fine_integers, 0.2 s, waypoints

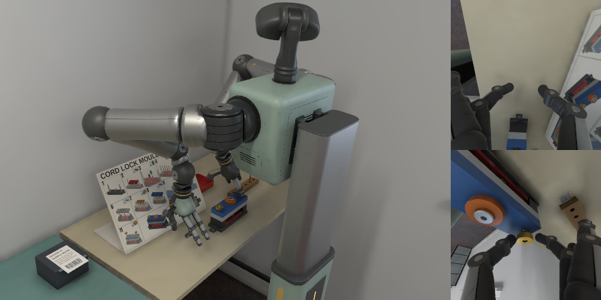R 314 -193 106, -25 -37 -89, 83 -55 -1, 32, tips 0 -26 145, 23 90 139, 0 24 147, -23 83 144. L 288 154 93, 0 0 -100, 100 9 0, 42, tips 0 30 145, 23 -102 129, 0 -29 147, -23 -100 131. Base. Camera -600 1013 1018, 58 -69 -44, -74 -67 8
31415,-19349,10641,25252,13589,-6051,3204,0,-2597,14499,2303,8989,13936,0,2377,14657,-2303,8258,14395,28790,15420,9337,-21139,-23203,-51,4154,0,3037,14490,2303,-10239,12908,0,-2888,14667,-2303,-10048,13111,0,0,0

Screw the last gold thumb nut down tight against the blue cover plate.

31434,-19233,10761,25223,13538,-6135,3323,0,-2688,14492,2303,9769,13349,0,2449,14653,-2303,9360,13695,28881,15623,9277,-21138,-23204,-35,4169,0,3071,14482,2303,-10198,12951,0,-2898,14661,-2303,-10323,12841,-11,-13,-6
